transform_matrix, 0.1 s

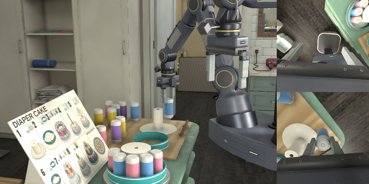R 115 -553 121, 0 0 -100, -99 -14 0, 40. L 416 161 375, 0 0 -100, 0 -100 0, 110. Base. Camera 1102 884 576, -48 -85 -23, -87 50 -2
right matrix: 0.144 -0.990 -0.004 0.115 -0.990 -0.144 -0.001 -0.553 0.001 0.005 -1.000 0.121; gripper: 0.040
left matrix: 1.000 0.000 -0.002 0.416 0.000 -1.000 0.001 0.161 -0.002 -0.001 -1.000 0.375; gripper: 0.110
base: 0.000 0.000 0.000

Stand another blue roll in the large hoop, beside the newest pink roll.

right matrix: 0.145 -0.989 0.002 0.121 -0.989 -0.145 0.004 -0.548 -0.003 -0.002 -1.000 0.170; gripper: 0.034
left matrix: 1.000 0.000 -0.003 0.415 0.000 -1.000 0.000 0.161 -0.003 0.000 -1.000 0.376
